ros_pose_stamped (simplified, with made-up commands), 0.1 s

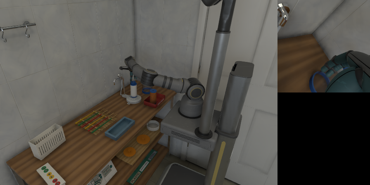R 583 -170 165, 0 0 -100, 23 -97 0, 67, tips 23 -3 104, 18 76 105, 4 77 106. Base. Camera -166 954 783, 47 -74 -48, -85 -52 -2
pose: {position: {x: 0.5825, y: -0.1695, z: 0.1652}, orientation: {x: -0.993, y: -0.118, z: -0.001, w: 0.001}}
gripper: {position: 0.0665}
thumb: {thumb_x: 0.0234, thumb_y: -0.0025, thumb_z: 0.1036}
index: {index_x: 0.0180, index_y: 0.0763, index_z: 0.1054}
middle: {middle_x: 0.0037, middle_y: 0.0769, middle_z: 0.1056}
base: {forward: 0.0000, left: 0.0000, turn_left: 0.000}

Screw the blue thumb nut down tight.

pose: {position: {x: 0.5660, y: -0.1770, z: 0.1645}, orientation: {x: -0.993, y: -0.119, z: 0.001, w: 0.000}}
gripper: {position: 0.0581}
thumb: {thumb_x: 0.0136, thumb_y: 0.0065, thumb_z: 0.1046}
index: {index_x: 0.0180, index_y: 0.0765, index_z: 0.1053}
middle: {middle_x: 0.0038, middle_y: 0.0771, middle_z: 0.1056}
base: {forward: -0.0001, left: -0.0002, turn_left: 0.000}
